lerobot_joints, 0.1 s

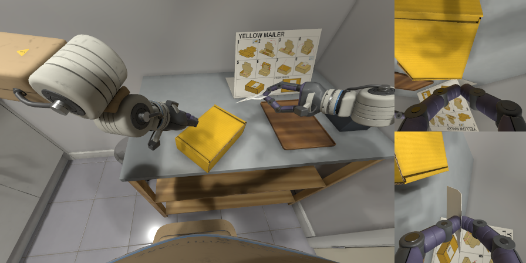R joints 111 79 -122 125 -10 -7 96, 475 -264 988, 71 58 -41, 41 14 90, 0, tips 0 -6 145, 0 5 146. L joints 104 11 -91 122 -71 -36 69, 419 -10 969, 59 -44 -68, 62 78 4, 0, tips 0 8 146, 0 -5 147. Torso joints 439. Base. Head -5 52. Camera 102 -8 1302, 62 -5 -79, -8 -100 0
{"right_j1.pos": 111.0, "right_j2.pos": 79.4, "right_j3.pos": -122.4, "right_j4.pos": 125.3, "right_j5.pos": -10.3, "right_j6.pos": -6.9, "right_j7.pos": 96.0, "right_grip.pos": 0, "right_thumb_x.pos": 0.0, "right_thumb_y.pos": -5.6, "right_thumb_z.pos": 144.6, "right_index_x.pos": 0.0, "right_index_y.pos": 4.5, "right_index_z.pos": 146.1, "left_j1.pos": 103.7, "left_j2.pos": 11.3, "left_j3.pos": -91.0, "left_j4.pos": 122.3, "left_j5.pos": -71.1, "left_j6.pos": -35.5, "left_j7.pos": 68.5, "left_grip.pos": 0, "left_thumb_x.pos": 0.0, "left_thumb_y.pos": 7.6, "left_thumb_z.pos": 145.7, "left_index_x.pos": 0.0, "left_index_y.pos": -5.5, "left_index_z.pos": 146.7, "t1.pos": 439.5, "forward.pos": 0.0, "left.pos": 0.0, "turn_left.pos": 0.0, "pan.pos": -4.5, "tilt.pos": 51.6}

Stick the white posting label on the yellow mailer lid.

{"right_j1.pos": 100.9, "right_j2.pos": 72.0, "right_j3.pos": -121.7, "right_j4.pos": 128.8, "right_j5.pos": 4.6, "right_j6.pos": -12.7, "right_j7.pos": 87.2, "right_grip.pos": 0, "right_thumb_x.pos": 0.0, "right_thumb_y.pos": 17.5, "right_thumb_z.pos": 130.5, "right_index_x.pos": 0.0, "right_index_y.pos": -33.0, "right_index_z.pos": 118.5, "left_j1.pos": 103.3, "left_j2.pos": 11.0, "left_j3.pos": -92.2, "left_j4.pos": 121.8, "left_j5.pos": -69.9, "left_j6.pos": -36.3, "left_j7.pos": 67.9, "left_grip.pos": 0, "left_thumb_x.pos": 0.0, "left_thumb_y.pos": 3.6, "left_thumb_z.pos": 144.9, "left_index_x.pos": 0.0, "left_index_y.pos": -0.5, "left_index_z.pos": 144.7, "t1.pos": 442.2, "forward.pos": 0.0, "left.pos": 0.0, "turn_left.pos": 0.0, "pan.pos": -4.5, "tilt.pos": 51.6}
